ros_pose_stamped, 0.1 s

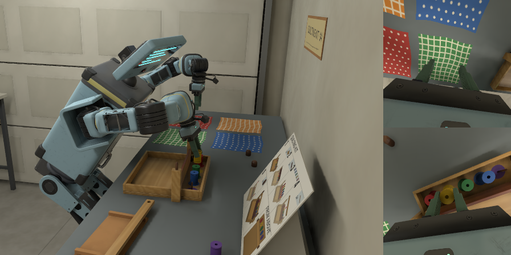R 472 -140 97, 35 -7 -94, -18 -98 0, 30. L 422 274 182, -1 0 -100, -9 -100 0, 59. Base. Camera 601 -1490 662, -11 94 -32, 99 13 3
right_pose: {position: {x: 0.4721, y: -0.1396, z: 0.0966}, orientation: {x: 0.980, y: -0.090, z: 0.178, w: 0.017}}
right_gripper: {position: 0.0299}
left_pose: {position: {x: 0.4222, y: 0.2740, z: 0.1817}, orientation: {x: -0.999, y: 0.043, z: 0.003, w: 0.001}}
left_gripper: {position: 0.0593}
base: {forward: 0.0000, left: 0.0000, turn_left: 0.000}

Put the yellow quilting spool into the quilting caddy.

right_pose: {position: {x: 0.4740, y: -0.1392, z: 0.0956}, orientation: {x: 0.980, y: -0.090, z: 0.178, w: 0.017}}
right_gripper: {position: 0.0201}
